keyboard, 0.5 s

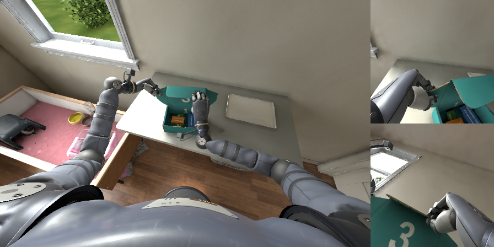R 42 425 445, -12 15 98, 1 -99 15, 0, tips 16 38 124, 21 53 126, 4 54 125, -13 54 123, -27 51 109. L -137 465 509, 74 67 -6, -8 0 -100, 0, tips 15 -37 124, 21 -51 126, 4 -51 124, -12 -49 121, -27 -48 110. Base. Head 5 56. Camera 1482, 0 83 55, 100 0 0

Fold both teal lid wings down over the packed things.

R> d1 r31 s6 k14 j2 z10 thumb -1 -15 3 index 0 10 2 middle -1 8 1 ring -1 12 2 little 0 7 0
